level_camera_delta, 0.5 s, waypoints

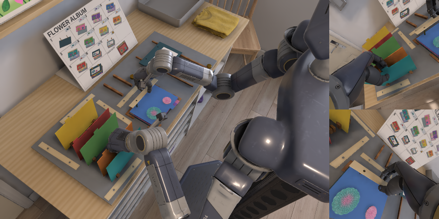R -23 858 684, 18 98 0, -82 15 55, 18, tips 15 28 125, 24 60 126, 6 61 125, -10 42 57, -22 41 52. L -81 798 373, 0 100 0, 85 0 -53, 11, tips 15 -33 124, 24 -59 125, 6 -60 125, -10 -40 66, -22 -39 59. Base. Camera 941, 6 83 56, 100 -7 0

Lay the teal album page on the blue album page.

R502504499500500500485t503511497i499495498m500495498r500499501l501499501 L500500500500500500489t500493500i500509500m500508501r500500499l500499500 B500500500
